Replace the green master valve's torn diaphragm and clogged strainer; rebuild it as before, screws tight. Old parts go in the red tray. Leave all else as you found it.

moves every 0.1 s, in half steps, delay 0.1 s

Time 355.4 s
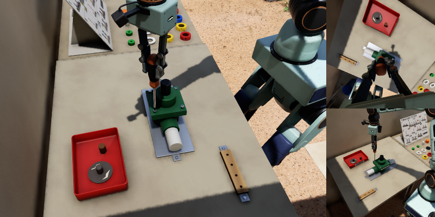C547 R495613388499600500419499559028e565521435

R502512504500612498500e506498483
R500510504500614498500e506498483
R502510502502614500500e506498485
R502510502502612500500
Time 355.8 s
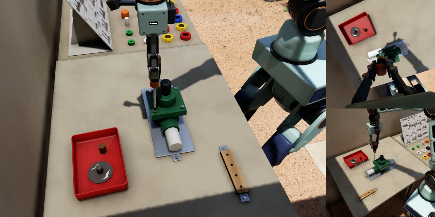C547 R494614389500600500501500600028e567520432

R502510502500612498500
R502510502500614498500
R502510502502614498500
R502510500502614500500
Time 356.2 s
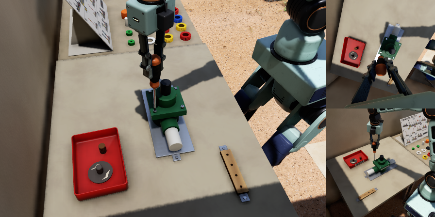C547 R495614389500600500574500567028e569519429

R502510502500612500500
R502510502500614500500
R502510502500614500500
R502510500502604500500
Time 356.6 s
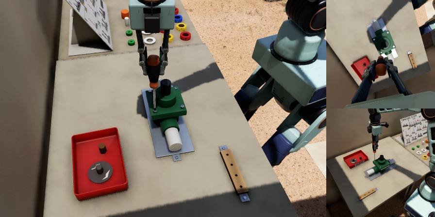C547 R495614390499600499599500490028e571519425

R502510500502566500500
hold
hold
hold
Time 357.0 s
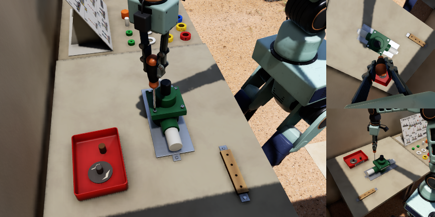C547 R495614390499600500582501443028e572518423

R500500500
R500490502502494498500
R500488502500454498500e495500513
R500494500500412498500e492502517
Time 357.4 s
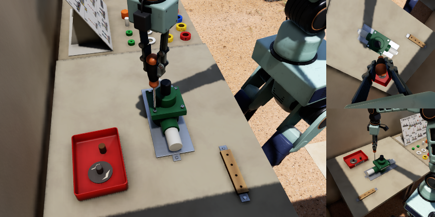C547 R495613390500600500583500445028e572518423

R498500500500392500500
R498500498500390500500
R498498498500390498500
R498500498500390498500
